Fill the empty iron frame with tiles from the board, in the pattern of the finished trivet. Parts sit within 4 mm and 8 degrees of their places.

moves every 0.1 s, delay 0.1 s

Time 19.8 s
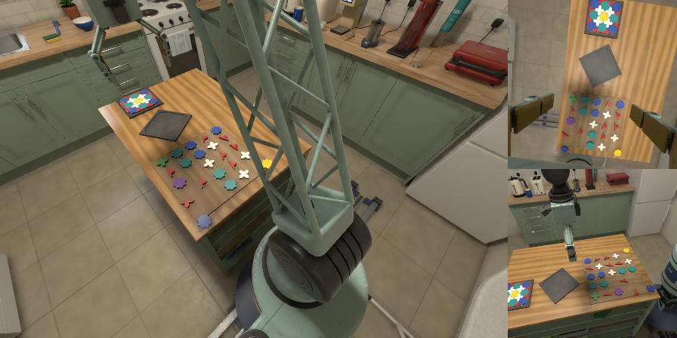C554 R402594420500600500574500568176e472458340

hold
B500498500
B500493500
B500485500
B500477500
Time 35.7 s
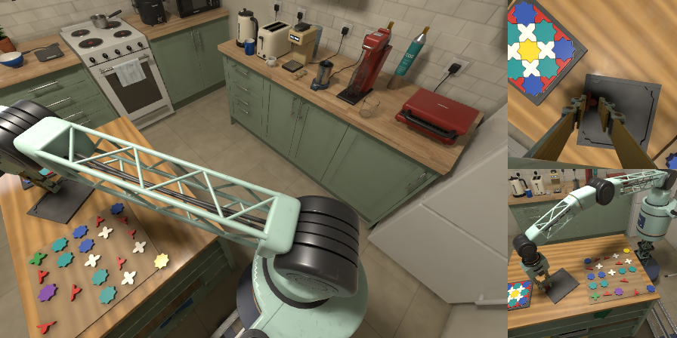C554 R268694366501600500597499477034e375578329

hold
R500497500
R500492500
R503487496500499500503
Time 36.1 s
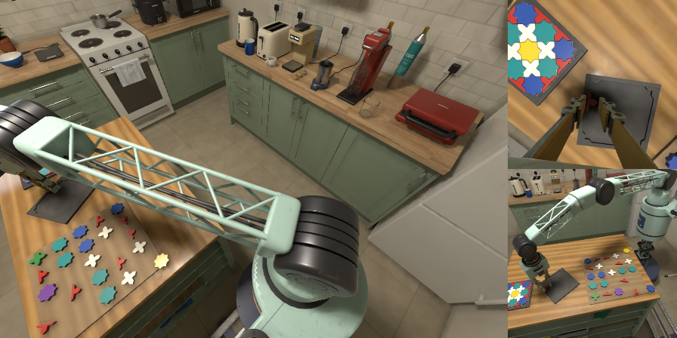C554 R268693366501600500597499477033e375578329

R508486488500498500500
R516488479500496500500
R523490470500494500500
R528492464500493500500
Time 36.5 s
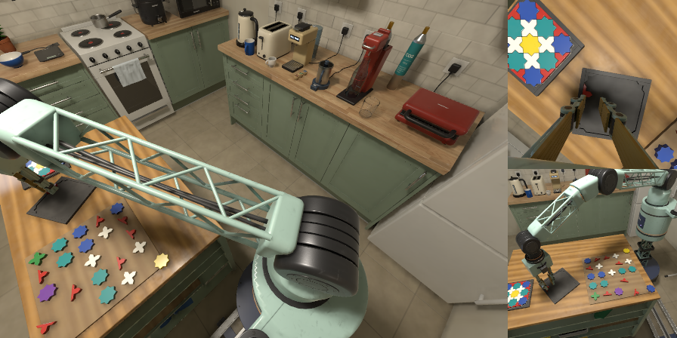C554 R274688358500600500598500482036e378558324

R532492459500493499500
R534494457500493499500
R536495455499492498500
R536496454499492498500
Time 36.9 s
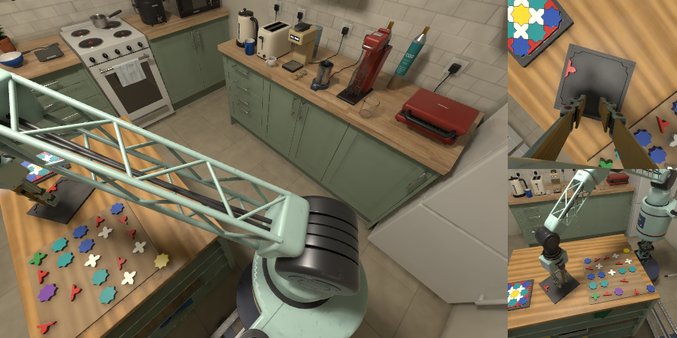C554 R286686343499600501600502491036e382539317

R535498454499492498500
R535499455499493498500
R535499455499493498500
R535499455499492497500
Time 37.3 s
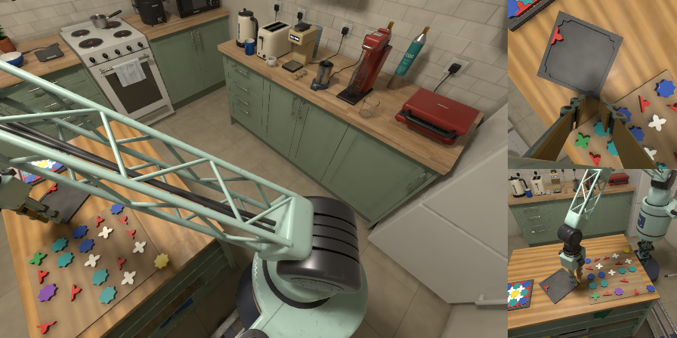C554 R301685324498600501600502502036e387522306

R535500454499492497500
R535500455499493498500
R535501455499493498500
R535501455498492498500
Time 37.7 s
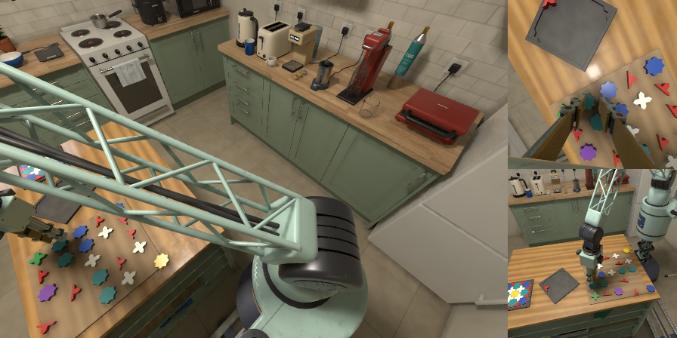C554 R316685305498600502599502513036e391511295

R534503455498492497500
R534503455499492498500
R534503455499492498500
R533504457499493498500
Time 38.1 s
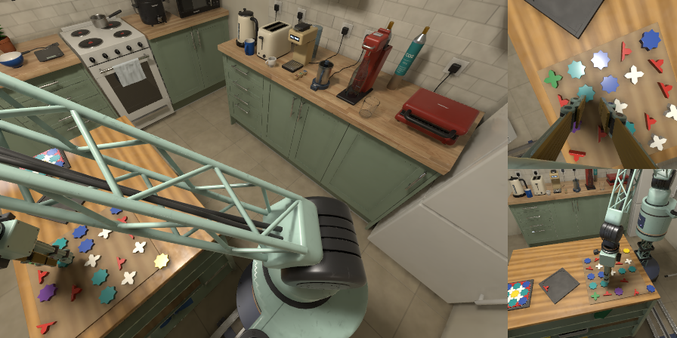C554 R330686286498600501597501525036e395503284

R529505461499493498500
R525506466499493498500
R521507473499494498500
R515507480499495499500
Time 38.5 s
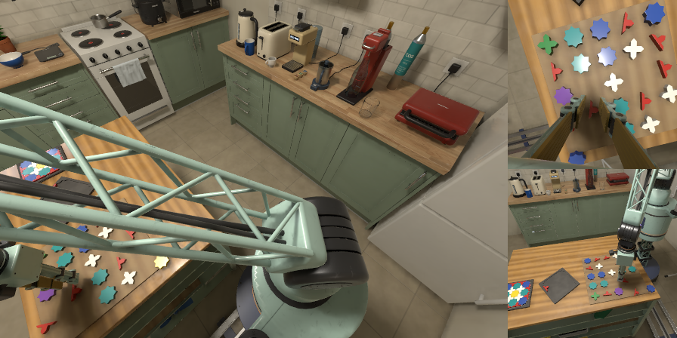C554 R342688270499600501594501535036e398499272

R510507487
R505506493
hold
R500501500499500499500
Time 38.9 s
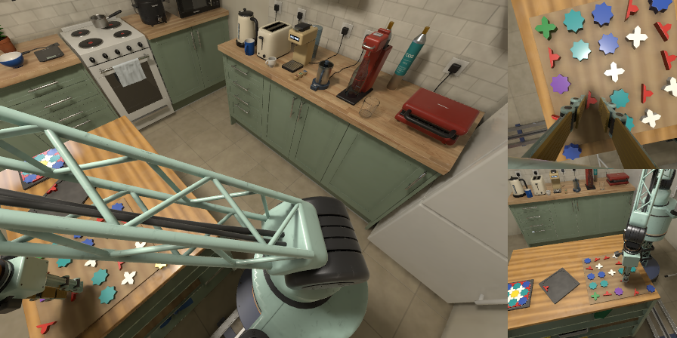C554 R346691265499600501593501538036e398499268

hold
hold
R500504500
R500508500
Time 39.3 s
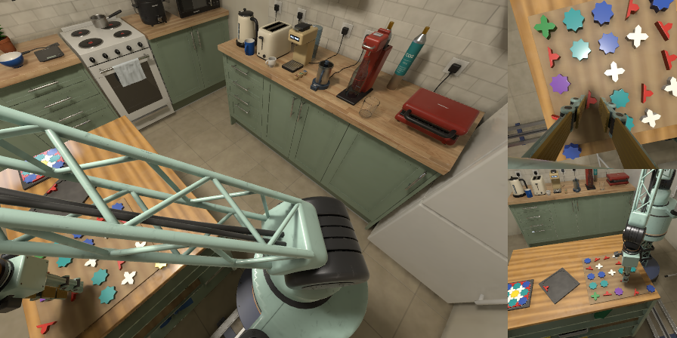C554 R346691265500600500593500538036e397500268

R500510500
R500508500
R500504500
hold
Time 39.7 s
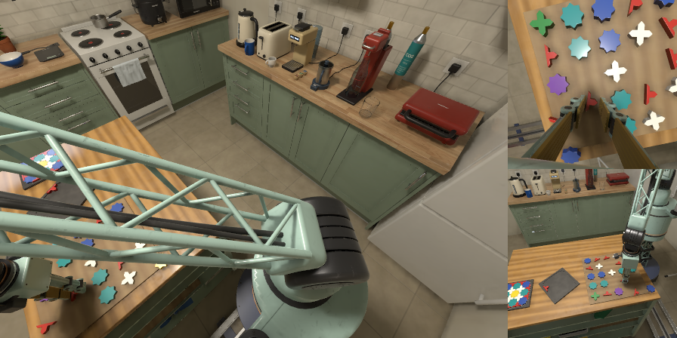C554 R346694265500600500593500538036e396502268

hold
R500500500500500500480
hold
hold
hold
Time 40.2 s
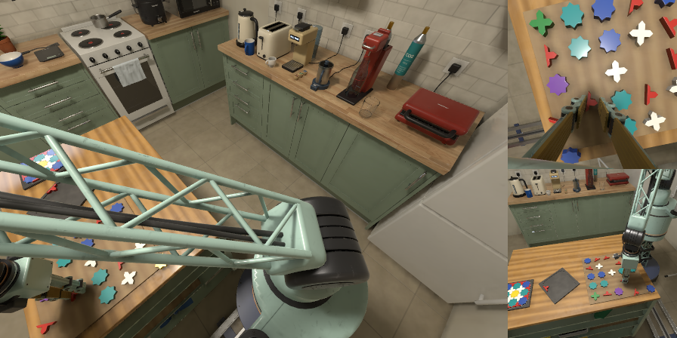C554 R346694265500600500593500538027e395503268

hold
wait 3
R500493500
R499487501
R493484507500502500500
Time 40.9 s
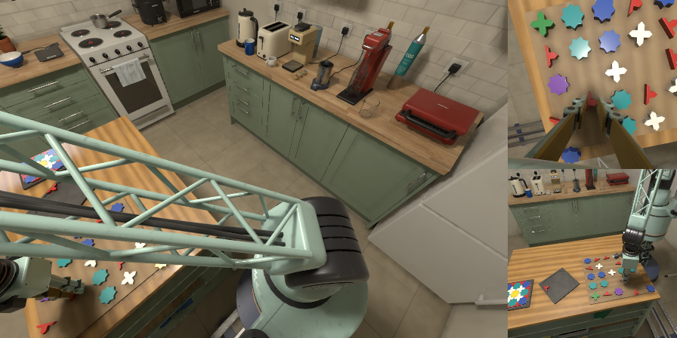C554 R346693265500600500593500538027e396502268

R485487516500504500500
R475491527500506499500
R468493534500507500500
R463495539500508500500
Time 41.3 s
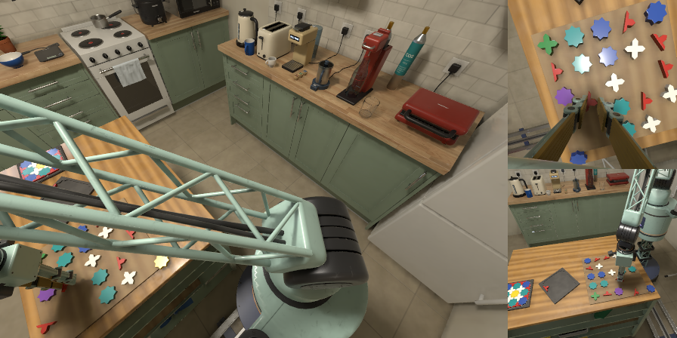C554 R338687273501600500595499532027e397500273

R461496541500509501500
R461496542501509502500
R461498542501508502500
R461498542502508502500
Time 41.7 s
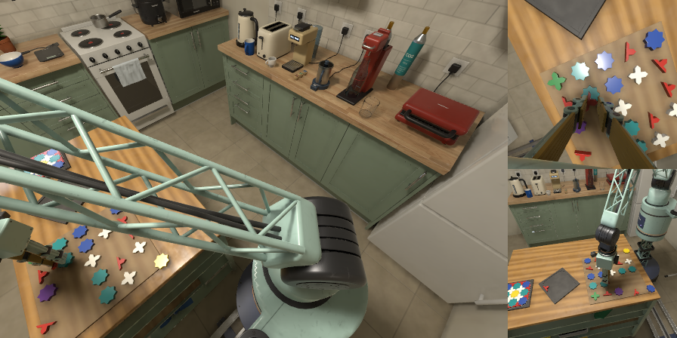C554 R321686293502600499598499518027e392508287

R461499541501508502500
R461500541501508502500
R461500541501509502500
R461500542502509502500
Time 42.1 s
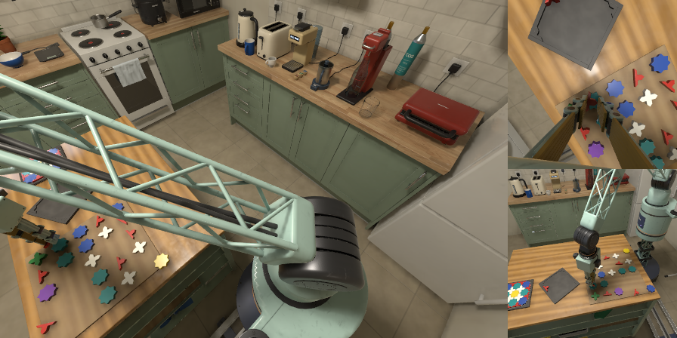C554 R304685310502600499600498506027e387518298

R461501542502508502500
R461501541501508502500
R460502541501508502500
R461503541501508502500
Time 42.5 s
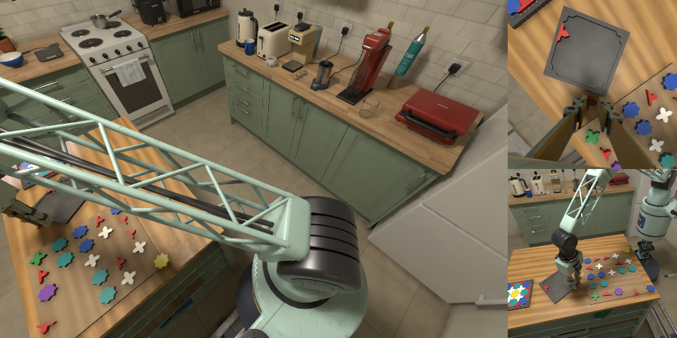C554 R288685327503600499600497494027e381533307

R461503541502509503500
R463504538502509503500
R466504534501508503500
R471506529501507502500
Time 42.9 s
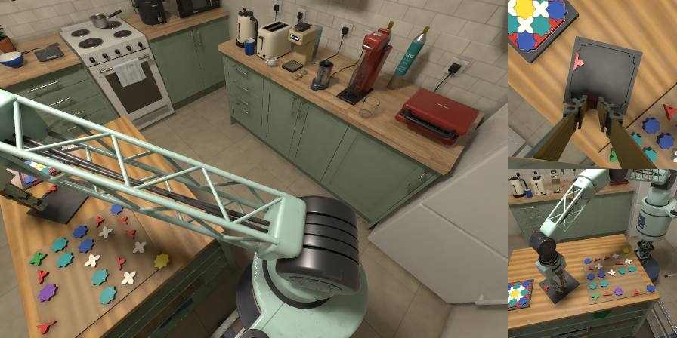C554 R274686343502600499598498482027e376554316

R476506524501505502500
R482506517502503502500
R487507512
R493508506
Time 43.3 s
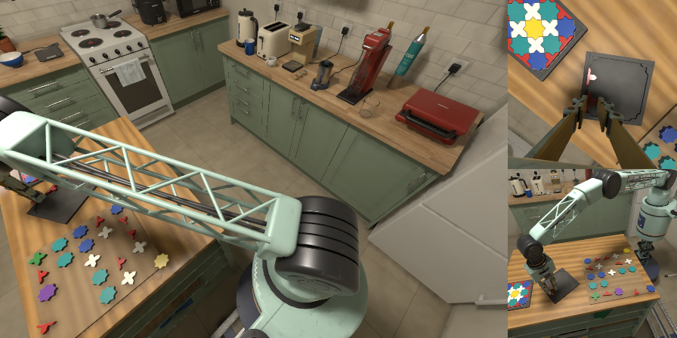C554 R266688352501600500597499477027e374570320

R497508502
R499505500
R500503499
hold
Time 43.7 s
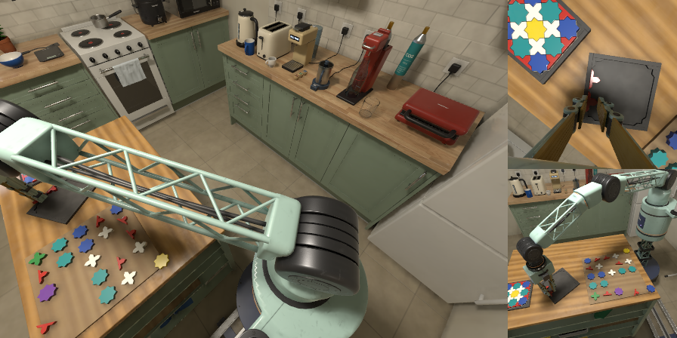C554 R265690352500600501597500477027e373572320

hold
hold
hold
R499501500
R499502500500500499500
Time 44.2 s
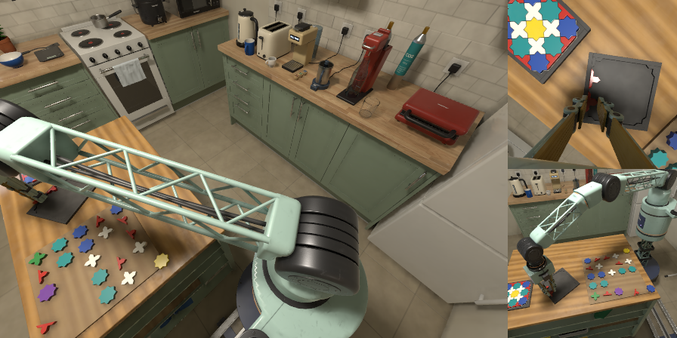C554 R265691352500600501597500477027e373571320

R499506500
R500509500
R500509500
R500507500
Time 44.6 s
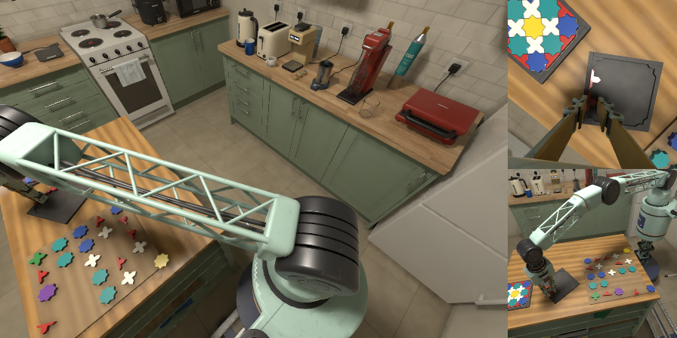C554 R265692352501600501597499477027e373575320

R500504500
hold
hold
R500500500500500500510
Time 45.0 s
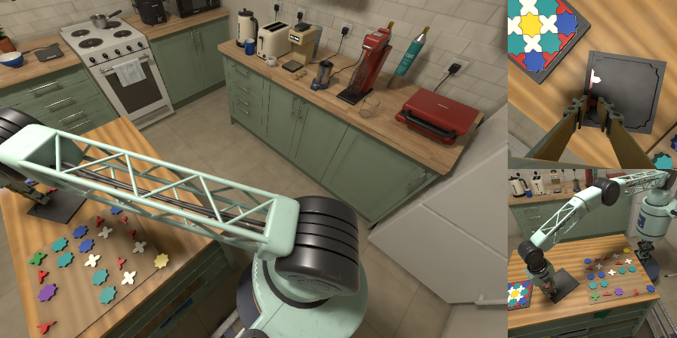C554 R265694352501600501597499477027e373576320

R500500500500500500506
hold
hold
R500497500
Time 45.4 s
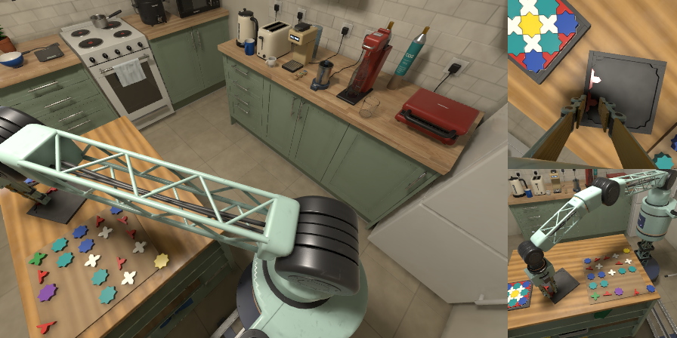C554 R265695352501600501597499477033e373576320

R500491500
R501488500500496500503
R504489499500489500500
R507492498500481500500
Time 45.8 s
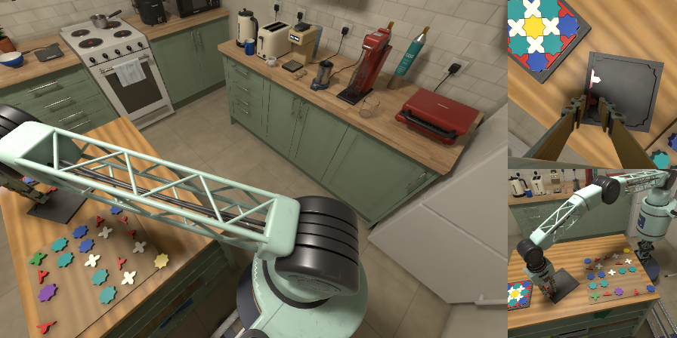C554 R265691352501600501598499479033e373574320

R511492496500474500500
R516492495499470500500
R519493494499469499500
R523494494500469499500
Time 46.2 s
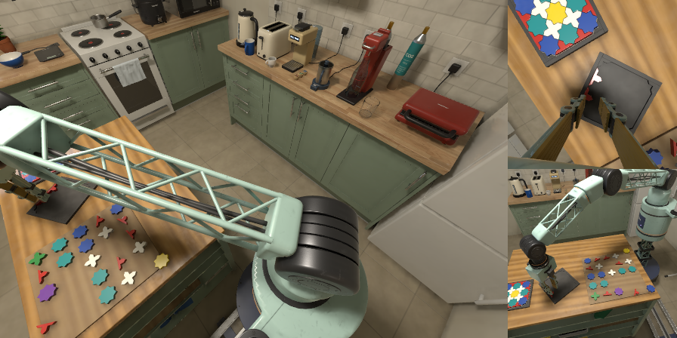C554 R269689351500600501599500513036e375562320

R525495492500469499500
R527495491499469499500
R527495492499469499500
R527497492500469499500
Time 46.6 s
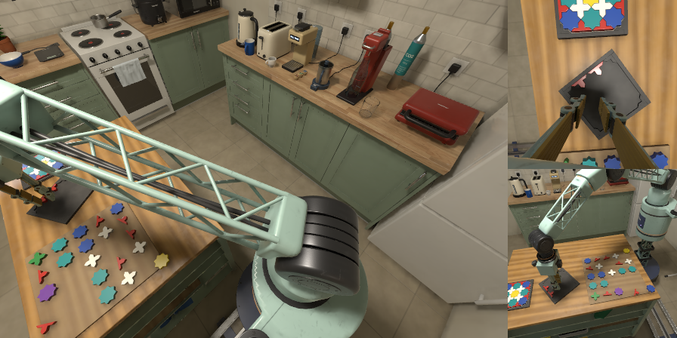C554 R279686347500600501583500556036e379545318

R527497492500469499500
R527498491499469498500
R527498492499469498500
R527499492500469498500
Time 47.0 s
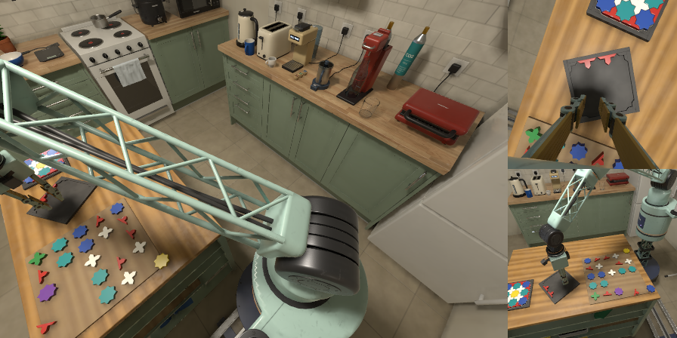C554 R291685344499600501550500587036e384532317

R527499491500468499500
R526499491499468499500
R527500492499469498500
R527500492500469498500
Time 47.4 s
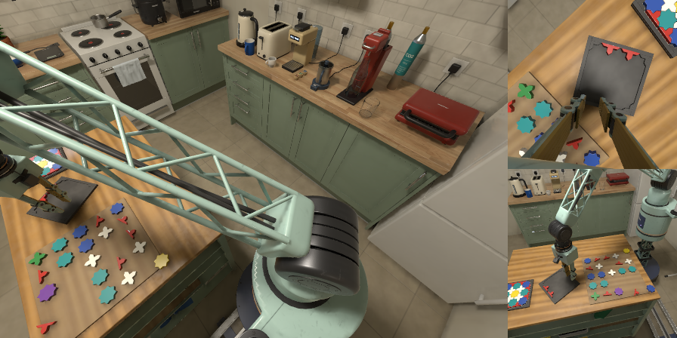C554 R302685340499600500505500600036e388523315

R527501491500469498500
R527500491500469499500
R527501492499469499500
R527501492499469499500
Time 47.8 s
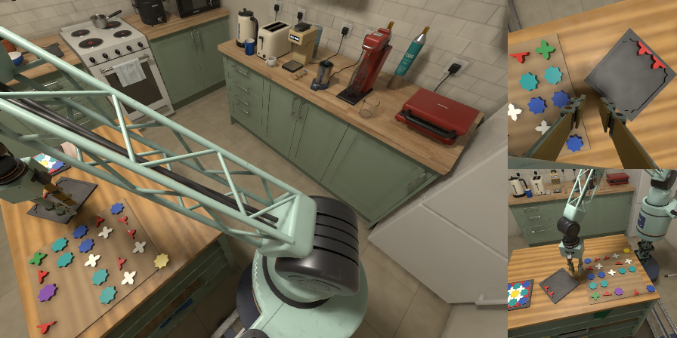C554 R315685336499600501455499589036e393513314

R526502492500469498500
R525502492500469498500
R522502493500469499500
R520502494499469499500
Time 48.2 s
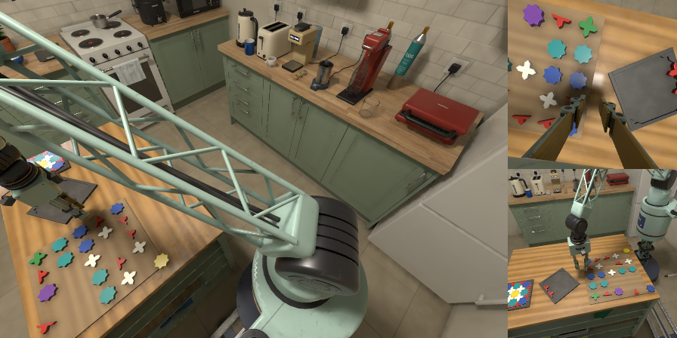C554 R324686333499600500424499565036e396509313

R519503494499469499500
R517504494500468499500
R516503495500468499500
R513503496500469499500
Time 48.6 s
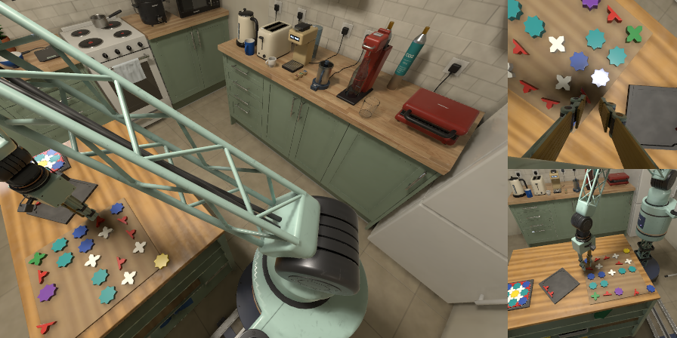C554 R333688331499600500403499524036e398506312

R511505497500469499500
R508505497500472499500
R507504498500477499500
R505504499500484499500
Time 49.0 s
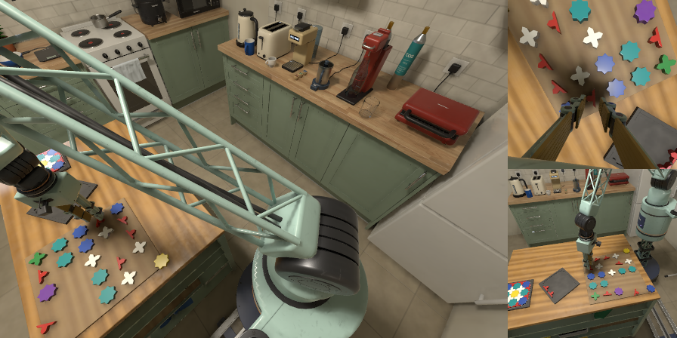C554 R337689329500600500403500476036e398505312

R503504499500492500500
hold
hold
hold
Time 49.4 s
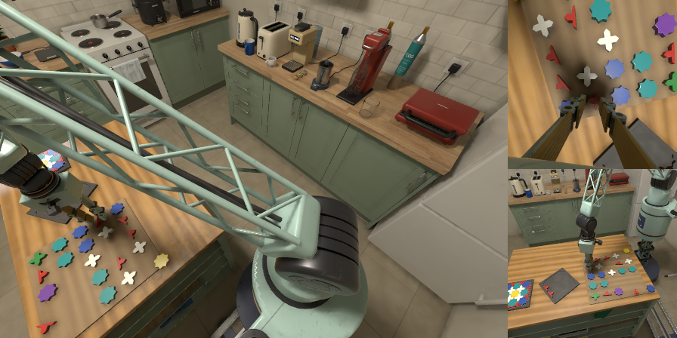C554 R339691329500600500406500465036e398505312

hold
R499504500
R500508500
R500510500
R500508500
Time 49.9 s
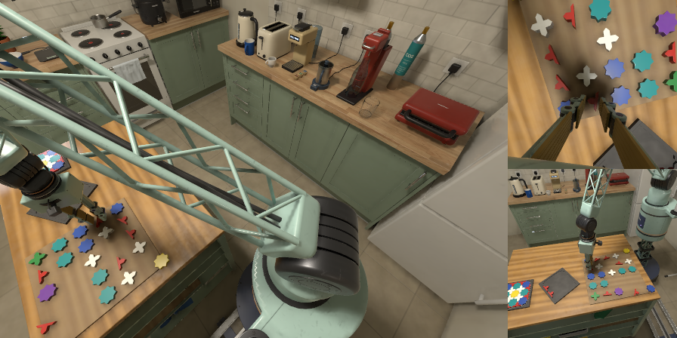C554 R339692329500600500406500466036e397507312

R500505500
hold
hold
R500499500500500500480
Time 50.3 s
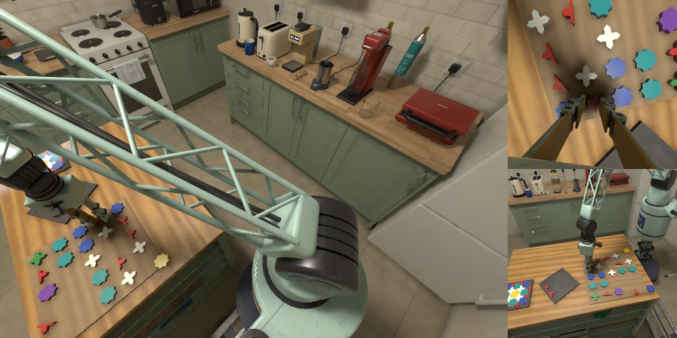C554 R338695329500600500406500466036e396508312

hold
R500500500
hold
hold
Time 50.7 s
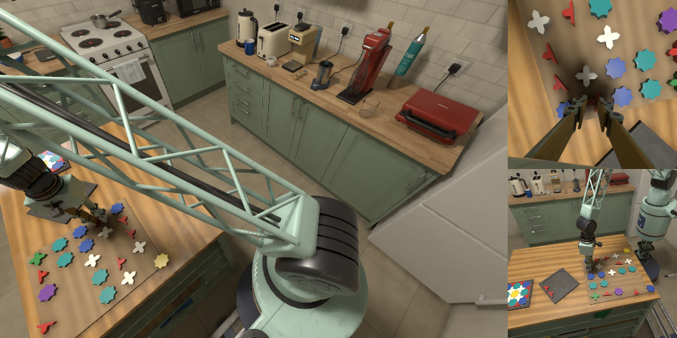C554 R338694329500600500406500466027e396508312

hold
R500494500
R499487500500501500500
R495484503500507500500
R490487508500515500500
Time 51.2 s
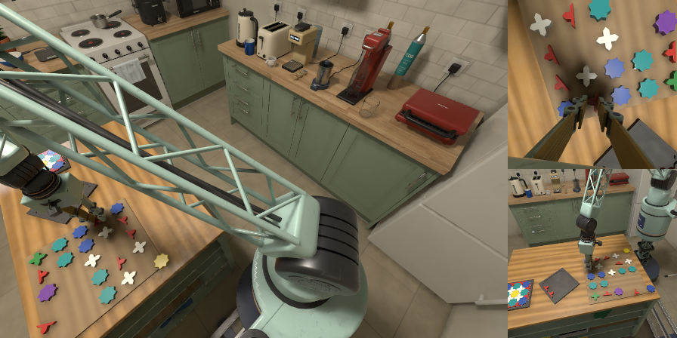C554 R338691329500600500406500467027e397506312

R483490514499523499500
R477492519499529499500
R471494523500531500500
R468496525501532501500
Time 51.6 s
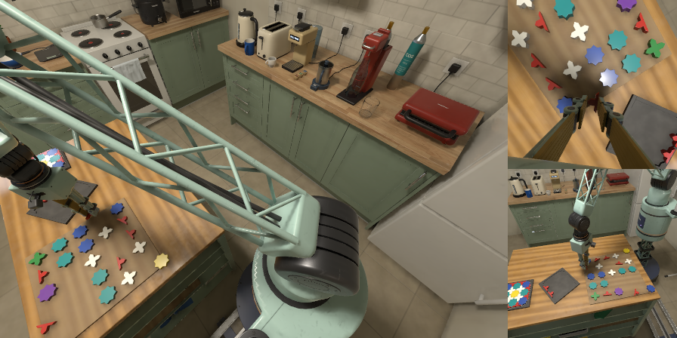C554 R330687335501600499400501502027e398507314

R467497526501532502500
R467497527501532502500
R467498527501532501500
R466499526501532501500
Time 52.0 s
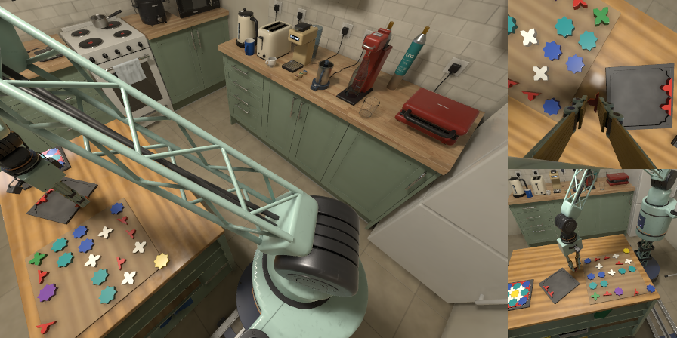C554 R317685346501600499412502547027e394515320

R466500526501531501500
R467501526502531502500
R468501526502532502500
R468502526501532502500
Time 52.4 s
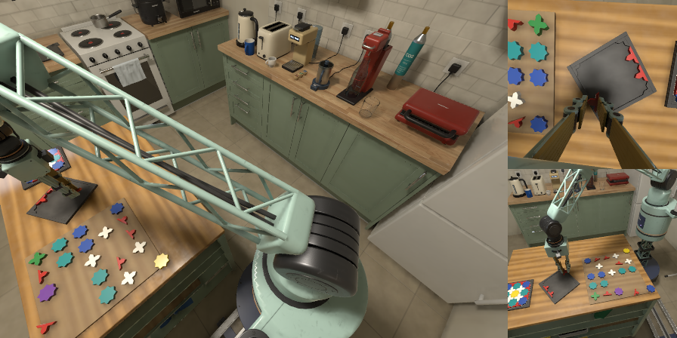C554 R303685357502600499442502582027e390526325

R468502525501532502500
R470504523501532502500
R474504520502532502500
R477504518502531502500
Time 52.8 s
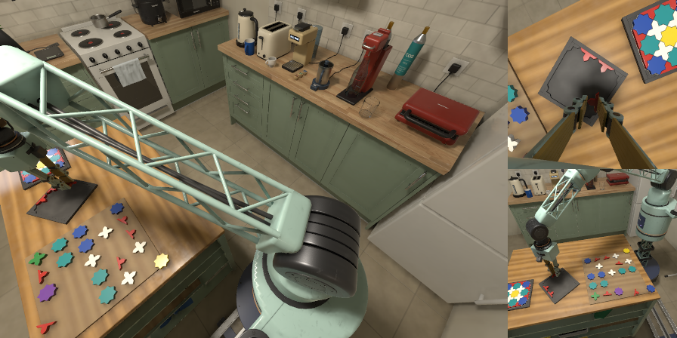C554 R290686367502600499486501599027e385541331

R481504515501526502500
R485505512501520501500
R489506509501512501500
R492506506501505501500
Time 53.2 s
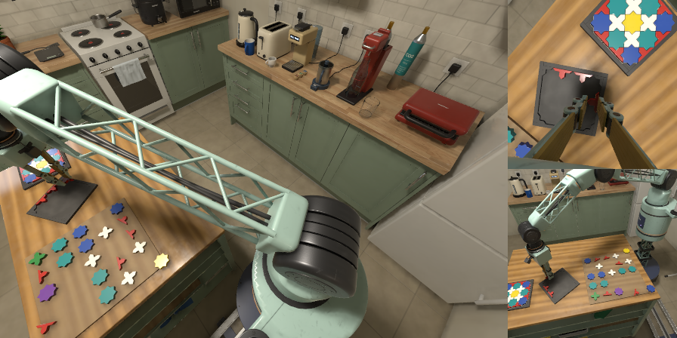C554 R283687373501600500521500598027e382552333

R496506503500501501500
R499507501
R500506500
R500503500
